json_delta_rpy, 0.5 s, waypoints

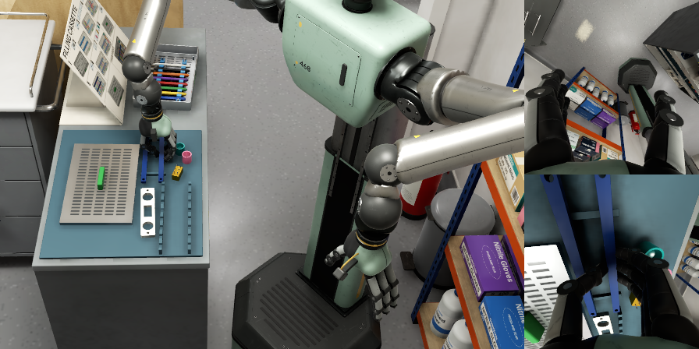R 322 -404 28, -9 7 -99, -78 62 11, 8, tips 0 -13 145, 23 13 146, 0 13 147, -23 13 146. L 422 398 351, 0 0 -100, 0 -100 0, 126, tips 0 76 145, 23 -74 147, 0 -74 147, -23 -74 147. Base. Camera 1143 795 1487, -50 -47 -73, -74 67 6

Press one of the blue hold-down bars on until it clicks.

{"right": {"position": {"x": -16.2, "y": -20.1, "z": 27.9}, "rotation": {"roll": 0.4, "pitch": 0.5, "yaw": -0.3}, "grip": 0.00, "thumb": {"thumb_x": 0.0, "thumb_y": 24.2, "thumb_z": -12.1}, "index": {"index_x": 0.0, "index_y": -11.7, "index_z": -4.5}, "middle": {"middle_x": 0.0, "middle_y": -12.7, "middle_z": -4.8}, "ring": {"ring_x": 0.0, "ring_y": -11.6, "ring_z": -4.4}}, "left": {"position": {"x": -0.4, "y": -0.2, "z": 0.2}, "rotation": {"roll": 0.0, "pitch": -0.1, "yaw": 0.0}}}
